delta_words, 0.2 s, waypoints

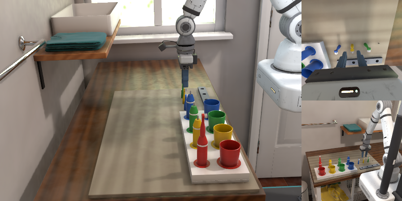R 116 466 1245, -1 100 -1, -1 1 100, 31. Base. Camera 570, -2 40 92, 100 4 0

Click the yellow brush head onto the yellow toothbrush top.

R down 5 away 2 tipaway 0 B500500500
